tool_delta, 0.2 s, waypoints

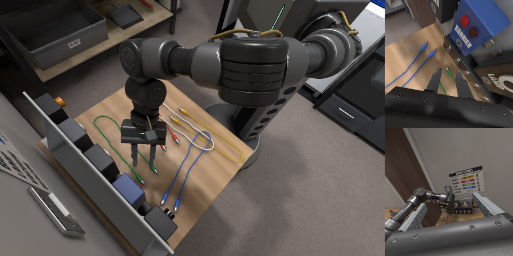R 23 155 673, -36 7 -93, -93 8 37, 110. L -57 576 210, -2 85 -52, -100 -4 -2, 34. Base. Camera 699, 12 86 49, 99 -14 0

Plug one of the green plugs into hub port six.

R500500500500500500500 L478511534517512483500 B500500500
